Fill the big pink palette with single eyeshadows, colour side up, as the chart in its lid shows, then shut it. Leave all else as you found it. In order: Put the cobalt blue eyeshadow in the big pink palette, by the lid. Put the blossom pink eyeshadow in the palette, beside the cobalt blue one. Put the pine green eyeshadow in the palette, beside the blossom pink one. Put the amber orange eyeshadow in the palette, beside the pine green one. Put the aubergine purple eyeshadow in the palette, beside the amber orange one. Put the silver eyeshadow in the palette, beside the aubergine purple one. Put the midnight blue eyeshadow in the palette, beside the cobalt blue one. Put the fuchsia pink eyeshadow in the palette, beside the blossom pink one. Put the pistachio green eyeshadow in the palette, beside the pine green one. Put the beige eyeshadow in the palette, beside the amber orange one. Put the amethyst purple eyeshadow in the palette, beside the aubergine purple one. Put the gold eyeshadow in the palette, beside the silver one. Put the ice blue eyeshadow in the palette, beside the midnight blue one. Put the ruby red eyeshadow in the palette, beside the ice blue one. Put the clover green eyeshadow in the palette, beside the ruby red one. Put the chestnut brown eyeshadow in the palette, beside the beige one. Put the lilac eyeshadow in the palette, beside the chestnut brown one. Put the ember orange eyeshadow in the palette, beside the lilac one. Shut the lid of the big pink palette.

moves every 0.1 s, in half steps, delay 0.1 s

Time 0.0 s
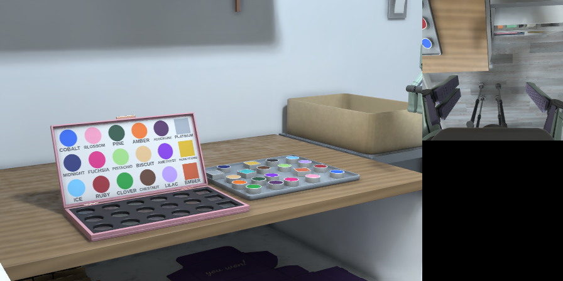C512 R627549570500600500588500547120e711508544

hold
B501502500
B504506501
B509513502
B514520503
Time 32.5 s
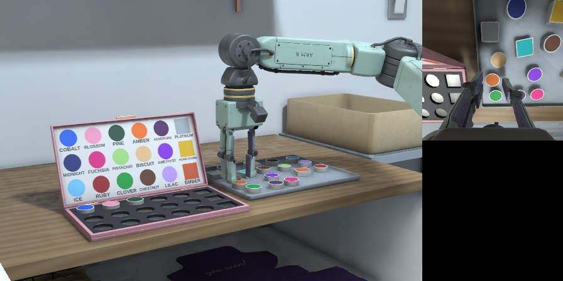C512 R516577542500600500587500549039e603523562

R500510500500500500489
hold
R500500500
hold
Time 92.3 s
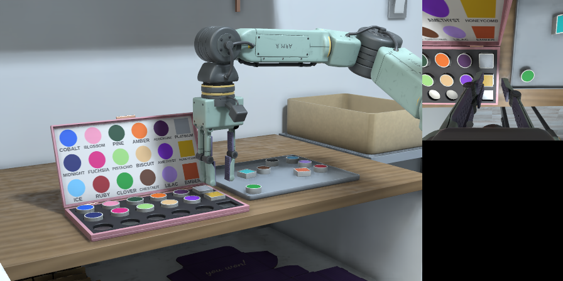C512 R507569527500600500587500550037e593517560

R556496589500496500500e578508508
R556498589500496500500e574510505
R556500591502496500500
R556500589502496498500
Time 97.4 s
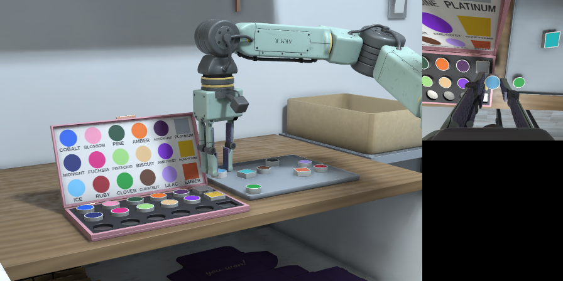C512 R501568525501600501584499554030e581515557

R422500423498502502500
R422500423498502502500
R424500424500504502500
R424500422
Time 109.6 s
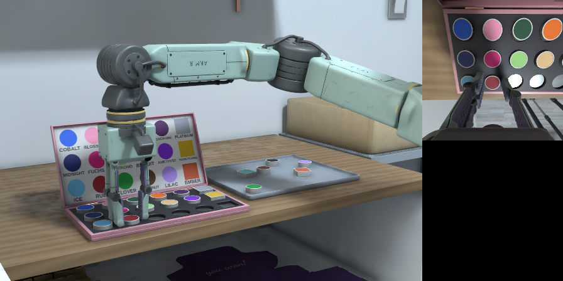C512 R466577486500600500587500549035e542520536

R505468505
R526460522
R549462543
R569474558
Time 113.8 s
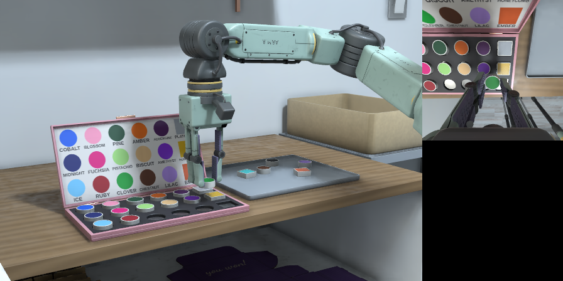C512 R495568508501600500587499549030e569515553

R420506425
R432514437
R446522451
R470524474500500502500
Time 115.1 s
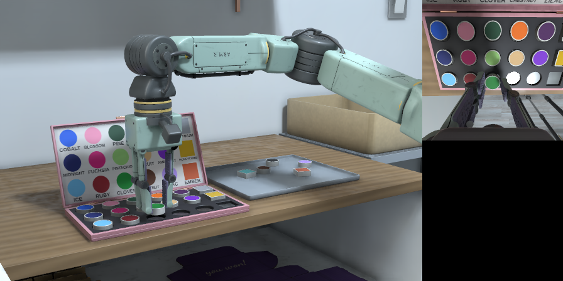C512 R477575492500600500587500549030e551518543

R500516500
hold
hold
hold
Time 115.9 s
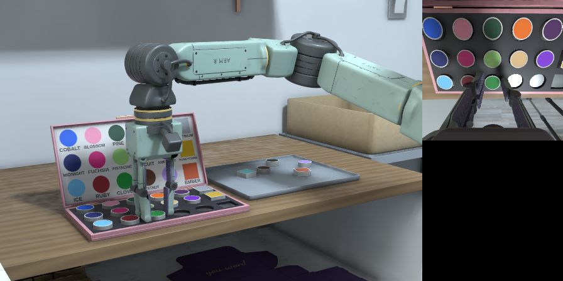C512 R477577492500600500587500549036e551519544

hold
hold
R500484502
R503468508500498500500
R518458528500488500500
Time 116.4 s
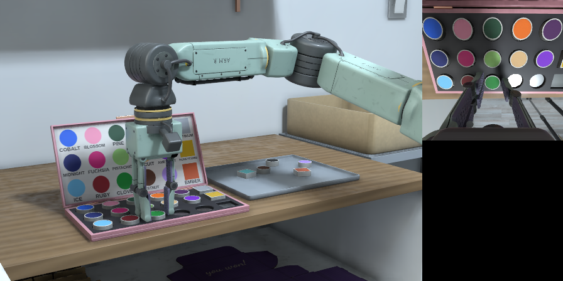C512 R477575492500600500587500549035e552517543

R538462551500478500504
R554474575500472500500
R561488586500474500500
R564498591500482500500
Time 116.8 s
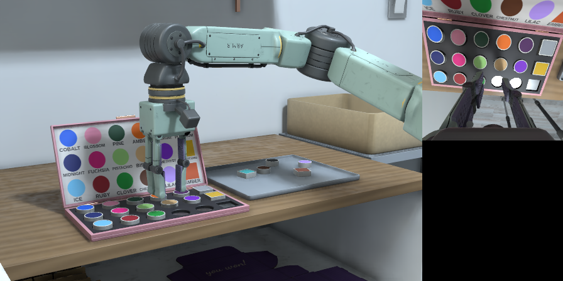C512 R485569504500600500579500562039e565516552

R564500588
R564502591
R564500591
R567500593
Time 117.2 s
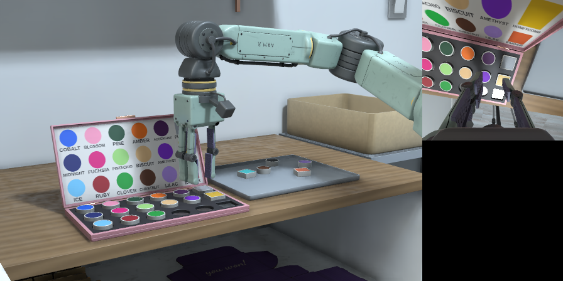C512 R499569523499600500575501566039e584519559

R564500589
R562500592
R560500590
R561500594
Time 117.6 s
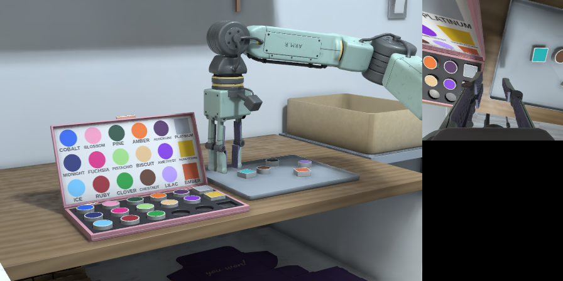C512 R512568542499600500575501566039e602522562

R559502594
R557502597
R554504593
R546514578
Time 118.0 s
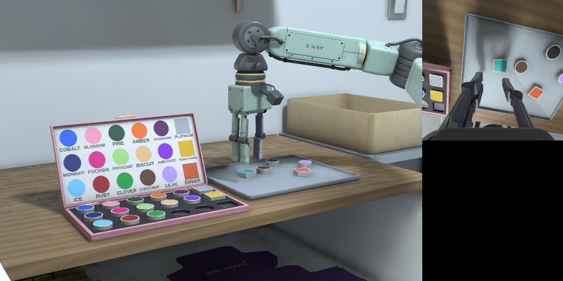C512 R525569562499600499575501566039e615525562

R533524560
R518526536
R508520513
R502512502
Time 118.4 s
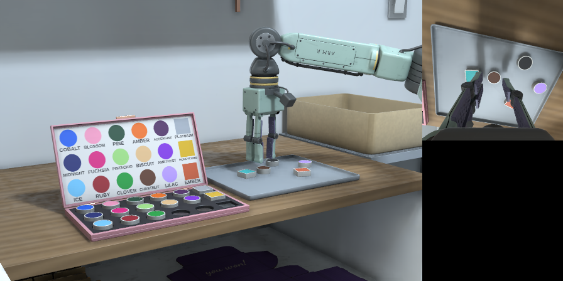C512 R531573573499600499575501566039e620528562

hold
hold
hold
R498512498
R498522498
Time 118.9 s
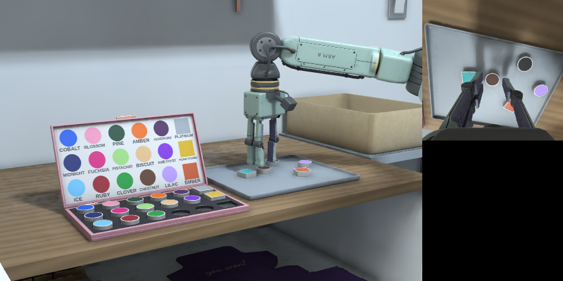C512 R531574573500600500575500566039e620528562

R500520500
R500512500500500500488
R500504500
R500500500
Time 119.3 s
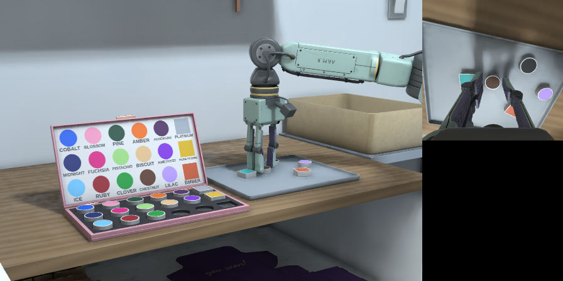C512 R531578572500600500575500566037e620530562

hold
hold
hold
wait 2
R500482500
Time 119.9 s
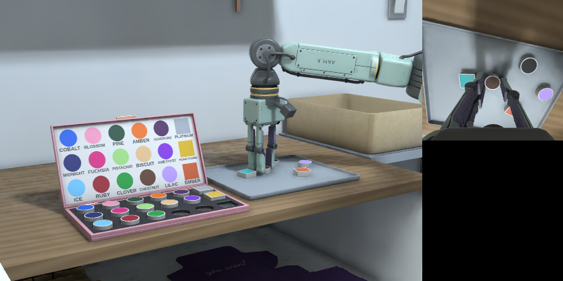C512 R531578572500600500575500566030e620530562

R497466494
R483456470500504500500
R467458444500506498500
R454472422502506498500
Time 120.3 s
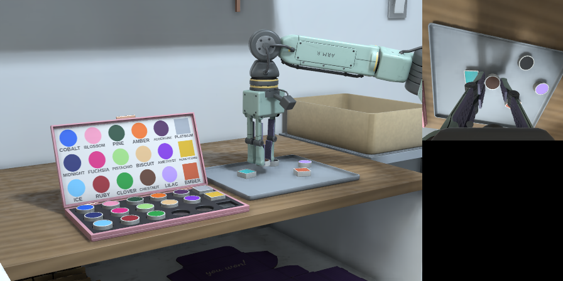C512 R529571568499600500576501565030e616525562

R448486409500506500500
R443496401500508500500
R445498403498508500500
R443500401498508500500
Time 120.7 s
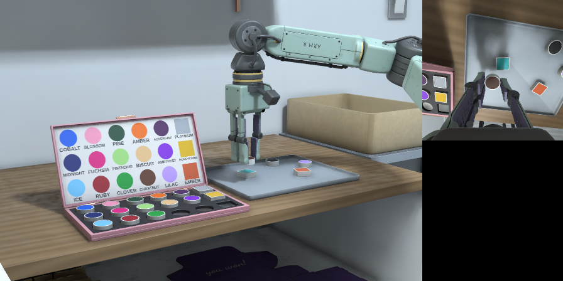C512 R518568550501600501580499561030e604521562

R443502401498506500500
R443500401500506500500
R445500403500508502500
R445500403498508502500
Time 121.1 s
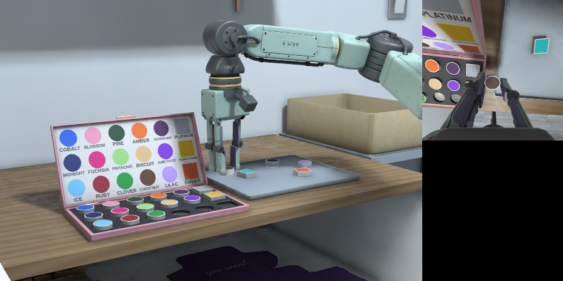C512 R504568526501600501583499556030e587518559

R443500403498506502500
R443502403500506500500
R445506405500508500500
R453514418500508500500
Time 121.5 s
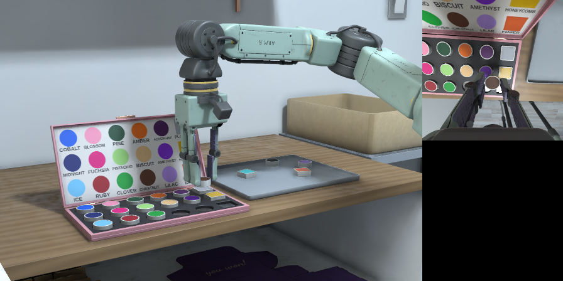C512 R494569509501600501585499552030e569515553

R464520439498506502500
R481522466498504502500
R492520487
R498514498
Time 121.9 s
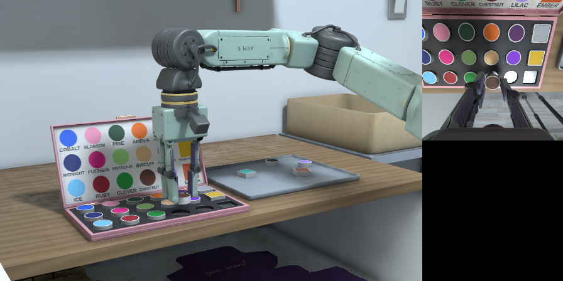C512 R487572497500600500587500548030e561516549

hold
hold
hold
R500508500
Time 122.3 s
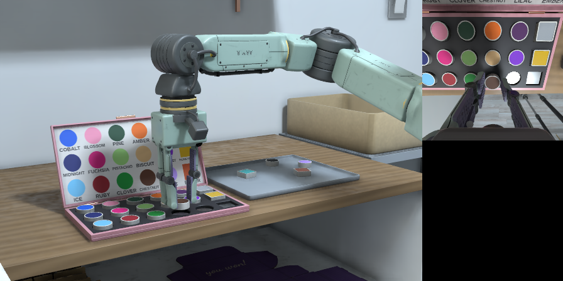C512 R487574497500600500587500549030e561517549

R500516500
R500518500
R500514500
R502508500
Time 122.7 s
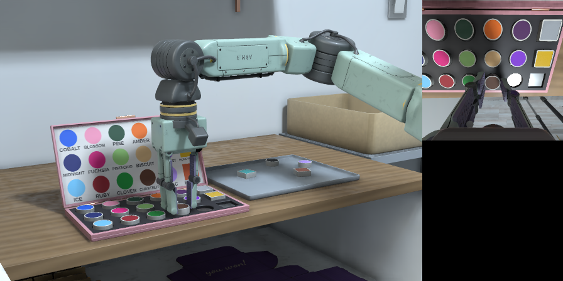C512 R487577497500600500587500549030e561518550

R502504500
hold
hold
R500500500500500500510
R500500500500500500504
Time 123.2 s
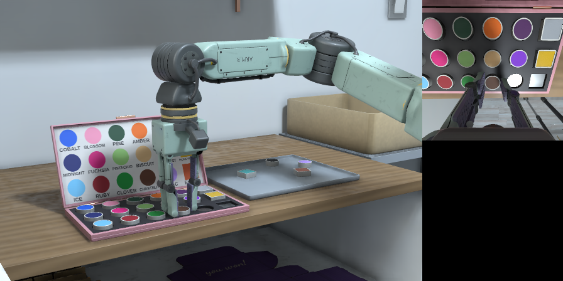C512 R487577497500600500587500549031e561518550

hold
hold
hold
hold
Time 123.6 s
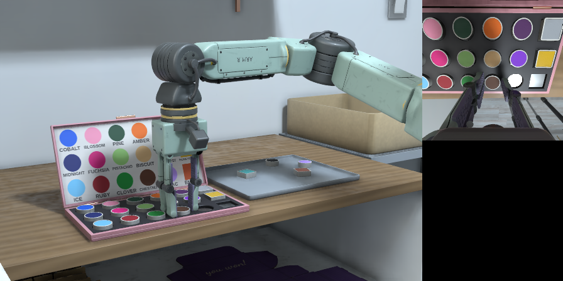C512 R487577497500600500587500549035e561518550

R500482502
R505466505
R522458527500508500500e536472509
R540464553500516500504
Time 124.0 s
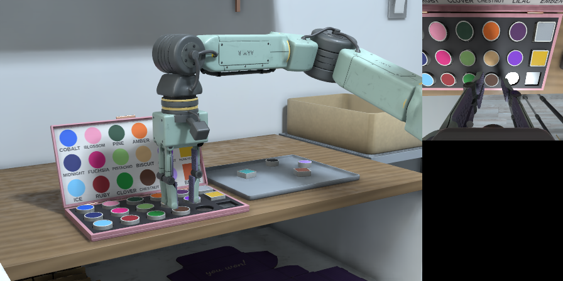C512 R489572500500600500588500547035e564515551

R556476575500520500500
R565490585500522500500
R570498591500522498500
R570500591500520498500
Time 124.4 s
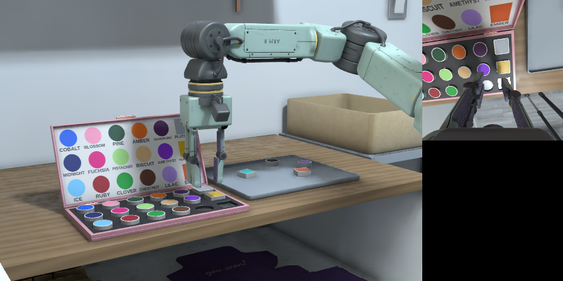C512 R502568516500600500594500533035e583514557

R570500591500520498500
R570500591500522500500
R570500591502522500500
R570500589502520500500
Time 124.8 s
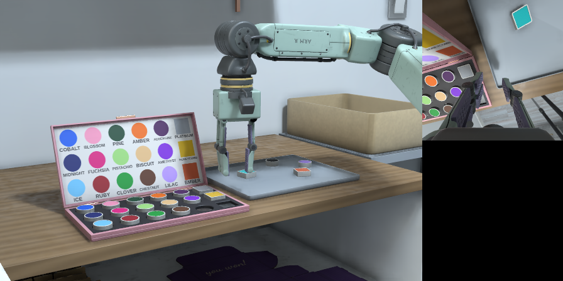C512 R517568536499600500598501518039e604516560

R570500591500520498500
R570500591500522498500
R570500591500522498500
R570500589502520500500
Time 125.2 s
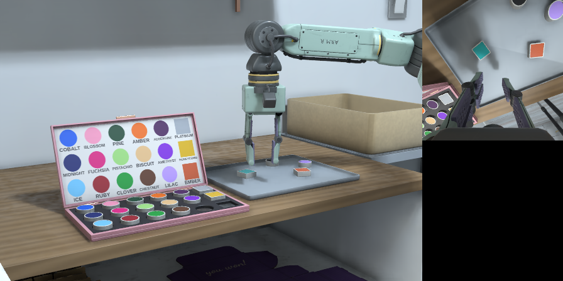C512 R532568554500600499600500503039e622518559

R570500591502522500500
R570500591500522500500
R571502593500522498500
R568506589502520498500
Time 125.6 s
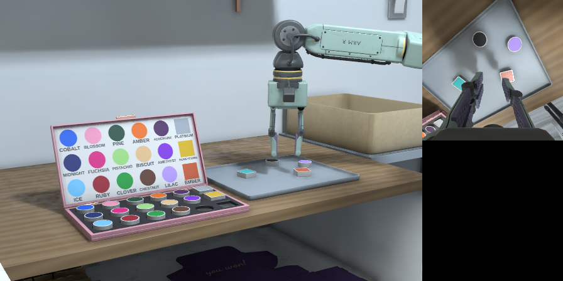C512 R547569573500600499599500487039e635520556

R558514576502520498500
R545522556502520500500
R525524533
R510520513
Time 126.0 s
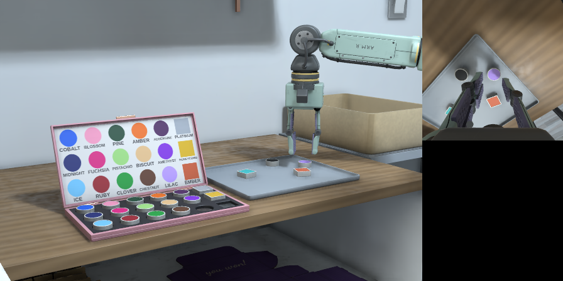C512 R557572586500600500597500475039e640523554

R500512500500500500500
hold
hold
hold
R498512500
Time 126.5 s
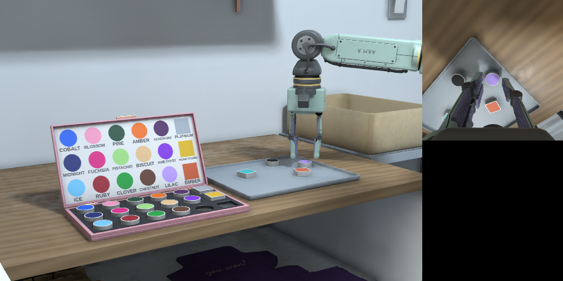C512 R557574586500600500597500474039e641524554

R498524500
R500522500
R500510500500500500489
hold
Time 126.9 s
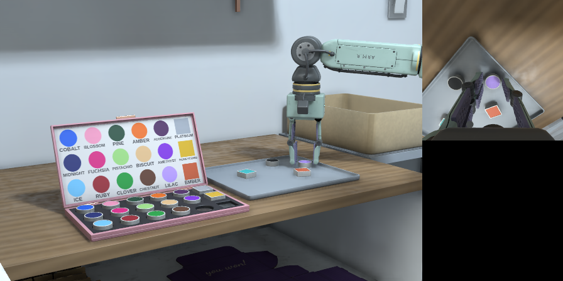C512 R557578586500600500597500474038e641525555

hold
hold
hold
R500482498
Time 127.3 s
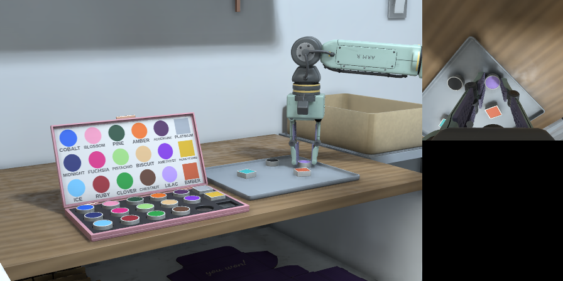C512 R556578586500600500597500474030e641525555

R495464493500498500500
R480454473500490500500
R464458447500482500500
R446472423500478500500
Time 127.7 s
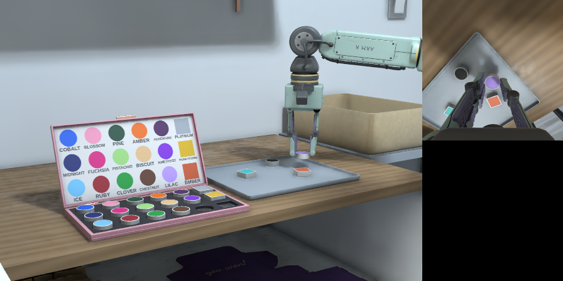C512 R553570580500600500598500481030e638521555

R438486410500476500500
R431496405500476500500
R433500407500478500500
R431500403498476500500
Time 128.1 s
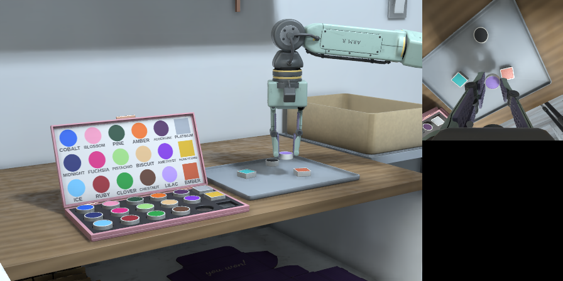C512 R539568562500600501600500497030e629519558

R431500403498476500500
R433500405500476500500
R433500407500478500500
R433500405498476500500
